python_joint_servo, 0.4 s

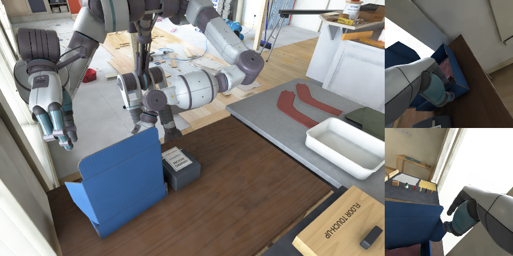R joints 29 38 25 129 32 -94 27, 595 -508 356, 31 3 -95, 88 -40 28, 9, tips 22 37 153, 23 79 154, 9 54 92. L joints 83 8 -98 106 34 -58 26, 483 -298 59, 24 5 -97, -20 98 0, 0, tips 22 -41 153, 25 -66 154, 9 -56 79. Torso joints 509. Base. Camera 1116 -518 736, -63 47 -61, 58 82 3
right.servo_j([0.510, 0.665, 0.444, 2.251, 0.563, -1.643, 0.463])
right.gripper.move(0.009)
right.move_thumb(0.022, 0.037, 0.153)
right.move_index(0.023, 0.079, 0.154)
right.move_middle(0.009, 0.054, 0.092)
left.servo_j([1.446, 0.147, -1.710, 1.848, 0.588, -1.006, 0.454])
left.gripper.move(0.000)
left.move_thumb(0.022, -0.041, 0.153)
left.move_index(0.025, -0.066, 0.154)
left.move_middle(0.009, -0.056, 0.079)
torso.move(0.509)
base.move(0.000, 0.000, 0.000)

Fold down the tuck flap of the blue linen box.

right.servo_j([0.542, 0.707, 0.417, 2.195, 0.701, -1.563, 0.304])
right.gripper.move(0.012)
right.move_thumb(0.021, 0.035, 0.153)
right.move_index(0.023, 0.081, 0.155)
right.move_middle(0.009, 0.054, 0.093)
left.servo_j([1.442, 0.146, -1.713, 1.842, 0.585, -1.001, 0.453])
left.move_thumb(0.026, -0.052, 0.150)
left.move_index(0.027, -0.056, 0.152)
left.move_middle(0.009, -0.056, 0.078)
